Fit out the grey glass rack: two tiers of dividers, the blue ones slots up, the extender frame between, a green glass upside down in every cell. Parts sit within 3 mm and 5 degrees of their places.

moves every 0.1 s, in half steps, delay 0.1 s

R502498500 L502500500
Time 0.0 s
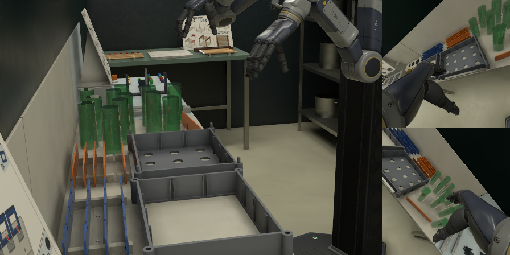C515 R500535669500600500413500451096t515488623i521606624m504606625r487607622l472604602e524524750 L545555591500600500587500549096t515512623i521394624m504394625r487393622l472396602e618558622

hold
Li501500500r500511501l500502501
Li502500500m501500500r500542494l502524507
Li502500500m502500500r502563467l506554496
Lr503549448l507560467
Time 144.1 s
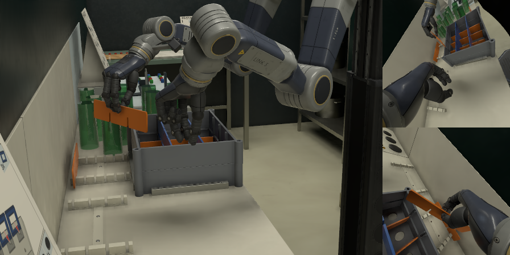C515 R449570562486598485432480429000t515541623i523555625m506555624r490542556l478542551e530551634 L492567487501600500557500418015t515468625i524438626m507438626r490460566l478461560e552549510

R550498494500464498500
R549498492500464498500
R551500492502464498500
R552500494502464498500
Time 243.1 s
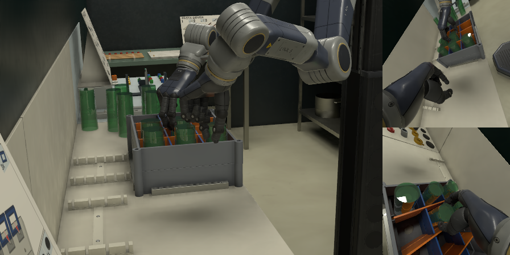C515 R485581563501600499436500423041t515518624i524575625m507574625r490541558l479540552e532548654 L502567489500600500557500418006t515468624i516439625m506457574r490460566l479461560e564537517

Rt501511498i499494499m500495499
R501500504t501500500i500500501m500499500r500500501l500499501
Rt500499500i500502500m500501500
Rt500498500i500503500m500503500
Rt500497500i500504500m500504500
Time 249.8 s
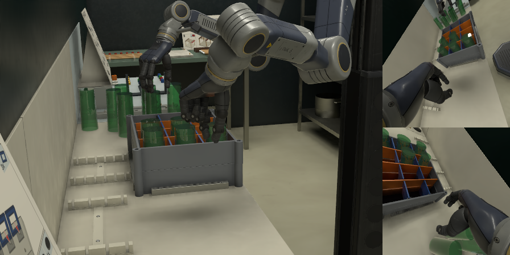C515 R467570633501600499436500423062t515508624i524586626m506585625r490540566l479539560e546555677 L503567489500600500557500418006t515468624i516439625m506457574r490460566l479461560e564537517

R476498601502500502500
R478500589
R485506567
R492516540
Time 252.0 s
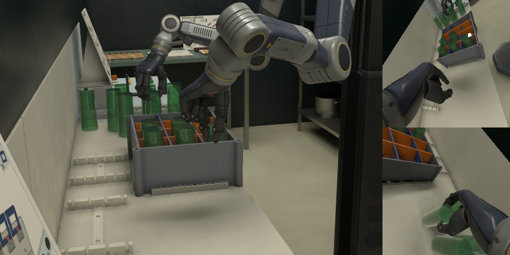C515 R461583657500600500436500423048t515514624i524575625m506579625r490540566l478539560e548555680 L502567489500600500557500418006t515468624i516439625m506457574r490460566l479461560e564537517

Rt501521496i499491498m500490497
Ri499490498r500500497l501500497
Rt501520496i499489498m499490498r500500497
Rt502520496r500500497l501500498
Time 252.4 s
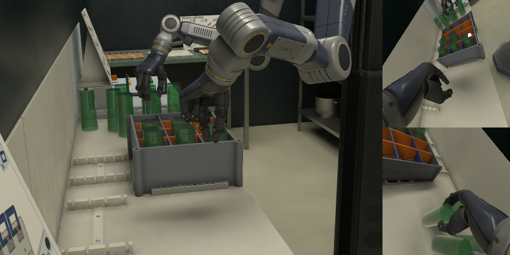C515 R461583657500600500436500423043t515518624i524575625m506575625r490540563l479539556e548556680 L502567489500600500557500418006t515468624i516439625m506457574r490460566l479461560e564537517

Rr500500497l500500498
R500496502r500500497l500500498
R502476502e490496512
R502448500r500501498l500501498
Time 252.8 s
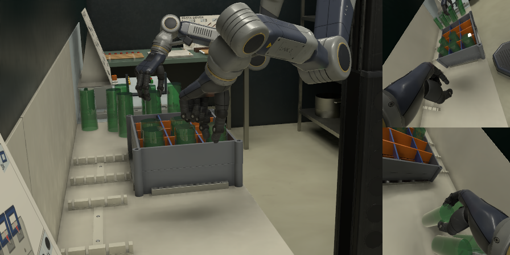C515 R461582657500600500436500423042t515517624i524575625m506575625r490540559l479539554e548555680 L502567489500600500557500418006t515468624i516439625m506457574r490460566l479461560e564537517

R505420493
R511402482
R519400466r500501499l500501499
R526410451
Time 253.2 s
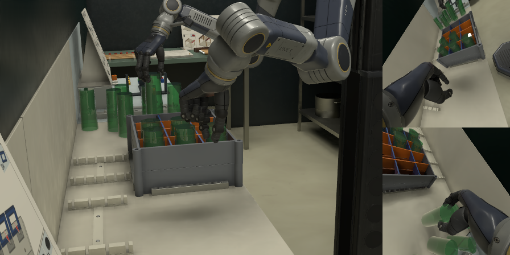C515 R462565654499600500436500424042t515517624i524575625m506575625r490541558l479540552e543553683 L502567489500600500557500418006t515468624i516439625m506457574r490460566l479461560e564537517

R536428433
R542446420t501520496r499501499l500501499
R544466412
R547480405
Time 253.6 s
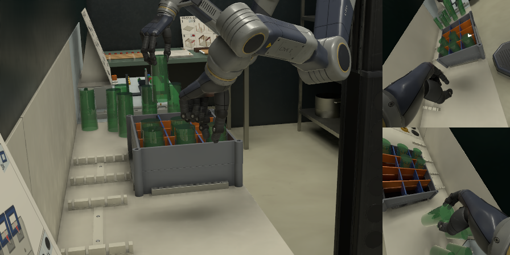C515 R470551638500600501436500424042t515517624i524575625m506575625r490542556l478542551e537551681 L502567489500600500557500418006t515468624i516439625m506457574r490460566l479461560e564537517

R549492405
R549496405
R549498405
R549498405498500500500
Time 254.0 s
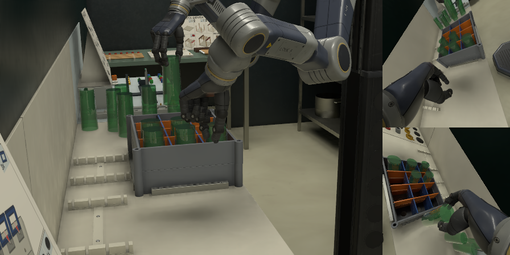C515 R480549617500600501436500424042t515517624i524575625m506575625r490542556l478542551e536552675 L502567489500600500557500418006t515468624i516439625m506457574r490460566l479461560e564537517

R549498405
R549498405
R549498407e474484464
R549498407
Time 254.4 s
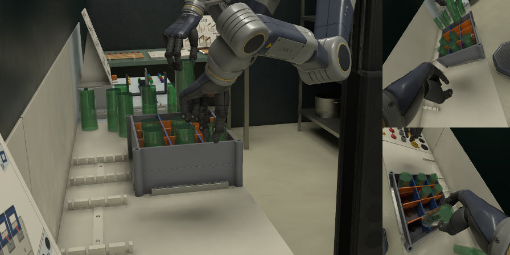C515 R490549595500600500435500424042t515517624i524575625m506575625r490542556l478542551e534551667 L502567489500600500557500418006t515468624i516439625m506457574r490460566l479461560e564537517

R549498405
R549498407
R543498418
R536500433
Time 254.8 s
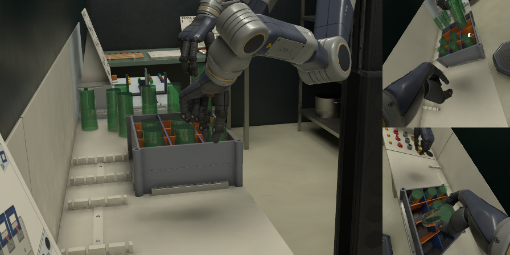C515 R500550574500600500436500424042t515517624i524575625m506575625r490542556l478542551e528546657 L502567489500600500557500418006t515468624i516439625m506457574r490460566l479461560e564537517

R523508458
R513516482
R506512497
hold
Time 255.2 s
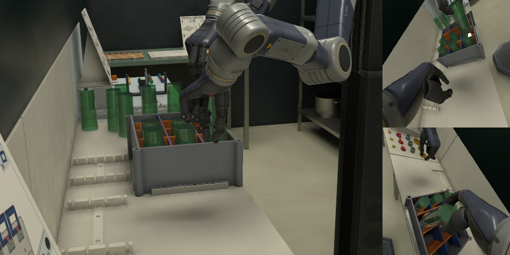C515 R504552566500600500435500424042t515517624i524575625m506575625r490542556l478542551e528544651 L502567489500600500557500418006t515468624i516439625m506457574r490460566l479461560e564537517

hold
hold
R501516504
R499536504
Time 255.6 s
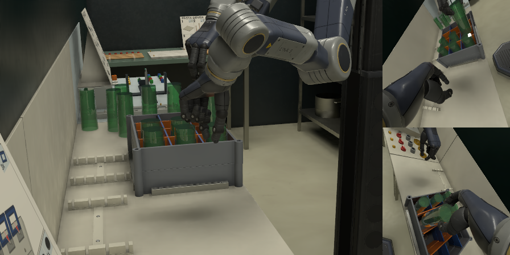C515 R504553566500600500436500424042t515517624i524575625m506575625r490542556l478542551e528545651 L502567489500600500557500418006t515468624i516439625m506457574r490460566l479461560e564537517

R499554504
R498566502
R500572502500500502500
R503570504
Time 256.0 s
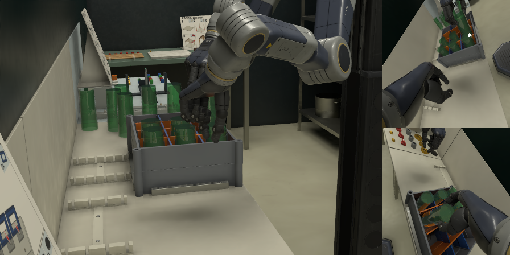C515 R504566566500600500435500424042t515517624i524575625m506575625r490542556l478542551e533549655 L502567489500600500557500418006t515468624i516439625m506457574r490460566l479461560e564537517

R505564503
R505556503
R505538503
R503522504500500500500t500515497i498492499m501493498r500501500
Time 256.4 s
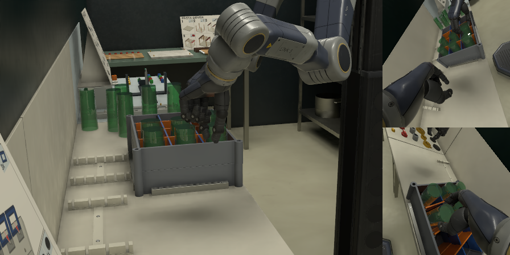C515 R504580566499600501436500424042t515517624i524575625m506575625r490542556l478542551e539552658 L503567489500600500557500418006t515468624i516439625m506457574r490460566l479461560e564537517

R502508502t500505500i499497500m500497500
R502502502t500499500i500501500m500501500r500499500
Rt500498500i501502500m499502500r500499500
Rt500498500i501503500m500504500
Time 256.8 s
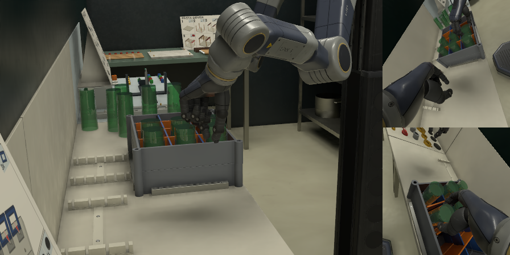C515 R504581566499600500436500423046t515515624i524576625m506576625r490542556l478542551e540553659 L503567489500600500557500418006t515468624i516439625m506457574r490460566l479461560e564537517

Rt500496500i500504500m500504500
Rt500494500i500507500m500507500r500500503l500498504
Rt500496500r500499504l500499503
Rm500504500r500499507l501498506
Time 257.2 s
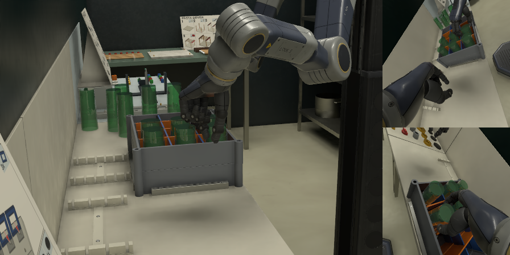C515 R504582566499600501436500424057t515510624i524582625m506582625r490541558l478540553e540553659 L502567489500600500557500418006t515468624i516439625m506457574r490460566l479461560e564537517

Rl501500503
Rm501500500r500500504l500500503
Rr500500502l500500502
Rr500500502
hold
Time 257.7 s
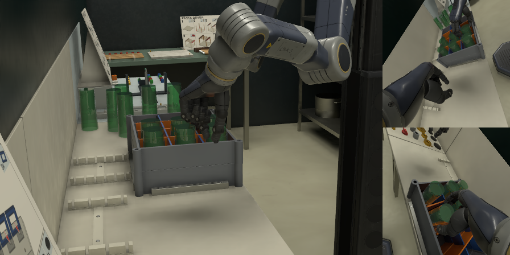C515 R504582566499600501436500424060t515509624i524584625m507584625r490540565l478540558e540553659 L502567489500600500557500418006t515468624i516439625m506457574r490460566l479461560e564537517

Rl501500501
R500494502
R501476504
R501456504e479490493
R494450513e475488496
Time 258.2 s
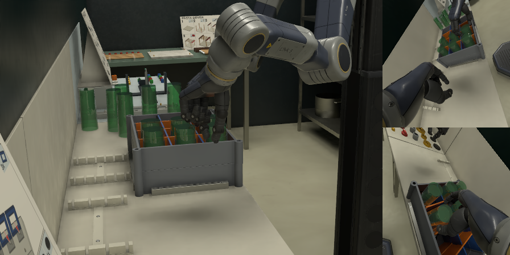C515 R504578566499600501436500424060t515509624i524584625m507584625r490541566l479540559e539553659 L502567489500600500557500418006t515468624i516439625m506457574r490460566l479461560e564537517

R484454527t500499500i499501500m500501500
R467470548
R450486567i500501500
R441496583
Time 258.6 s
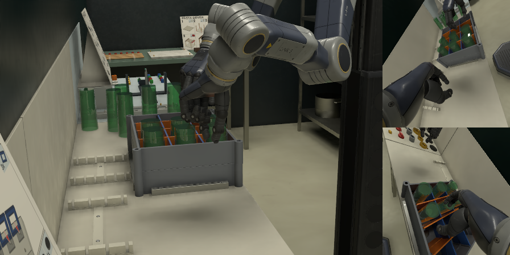C515 R499570573499600501436500424061t515509624i523585625m507585625r490541566l479540559e537552660 L502567489500600500557500418006t515468624i516439625m506457574r490460566l479461560e564537517

R436500590
R436500590
R435498588
R435500588
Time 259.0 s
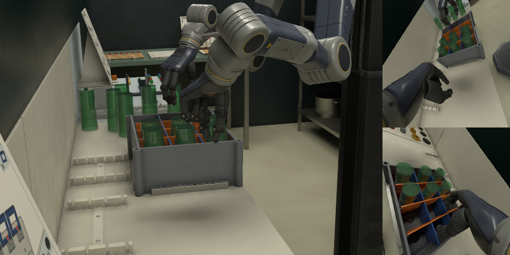C515 R484570592499600500436500423061t515509624i524585625m507585625r490541566l479540559e540554669 L502567489500600500557500418006t515468624i516439625m506457574r490460566l479461560e564537517

R434500590
R434498590
R436498590
R436500590500500498500
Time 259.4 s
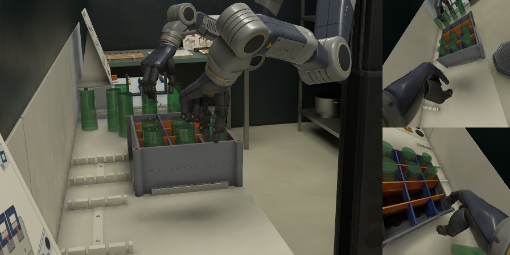C515 R470570611499600500436500423061t515509624i524585625m507585625r490541566l479540559e541554674 L502567489500600500557500418006t515468624i516439625m506457574r490460566l479461560e564537517

R434498590
R436498590
R436498590e468480530
R436500590e465476532
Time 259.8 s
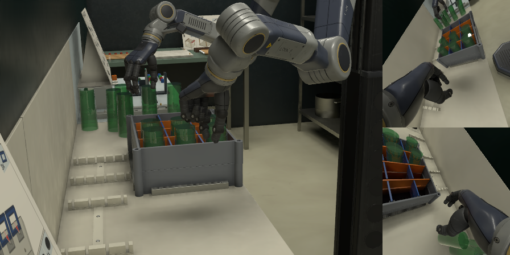C515 R456570630500600500436500423061t515509624i524585625m507585625r490541566l479540559e536551678 L502567489500600500557500418006t515468624i516439625m506457574r490460566l479461560e564537517

R435498588
R444498578
R454502564
R471512543
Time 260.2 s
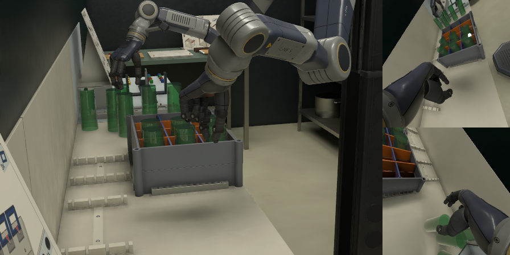C515 R442570648501600500436500423061t515509624i524585625m507585625r490541566l479540559e528545685 L502567489500600500557500418006t515468624i516439625m506457574r490460566l479461560e564537517

R485518523
R497512509
hold
R502500502
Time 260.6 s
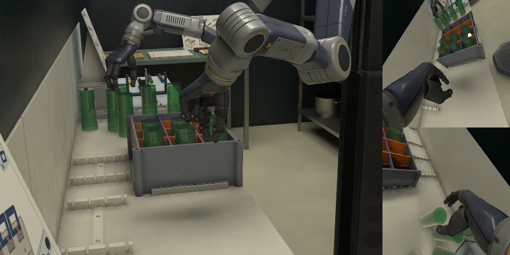C515 R439573652500600500436500423061t515509624i524585625m507585625r490541566l479540559e526544686 L502567489500600500557500418006t515468624i516439625m506457574r490460566l479461560e564537517

hold
R502502502
R502520500
R502538500t500504500i500496500m500496500
R502544500i500498500m500498500
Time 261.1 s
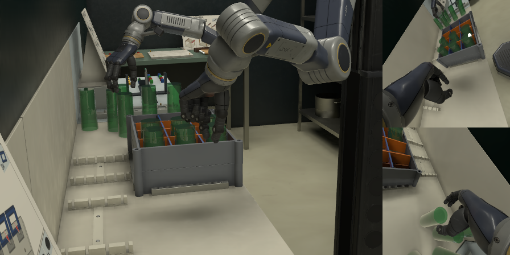C515 R439575652500600500436500423061t515509624i524585625m507585625r490541566l479540559e526544686 L502567489500600500557500418006t515468624i516439625m506457574r490460566l479461560e564537517

R502536502t500510499i499495500m500495499r500500498l500500499
R502520502t500502500i500499500m500499500r500499500l500499500
R502506502t500508499i500494499m500495499r500500499l500500499
Rt500498500i500499500m500499500r500500501l500500501
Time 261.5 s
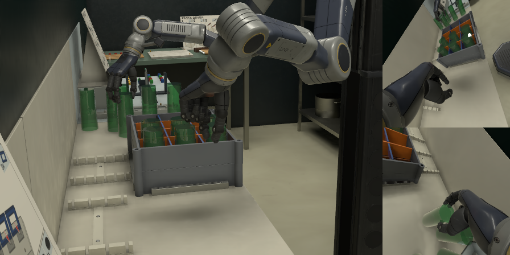C515 R439583652500600500436501423050t515515624i523581625m507581625r490540565l479539559e528545685 L502567489500600500557500418006t515468624i516439625m506457574r490460566l479461560e564537517

Ri500497500m500497500
Ri500496501m500496501
Ri500495500
Ri500495500m500495500
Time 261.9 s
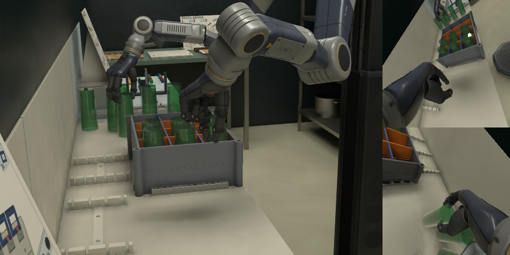C515 R439583652500600500436500423048t515514624i524577625m507577625r490540566l478539559e528546685 L502567489500600500557500418006t515468624i516439625m506457574r490460566l479461560e564537517

Ri500500499m500495500
Ri500501500m500498500
Rt500509500i500497500m500498499r500500499l500500499
Rt501517498i499492499m500494498r500500497l500500497
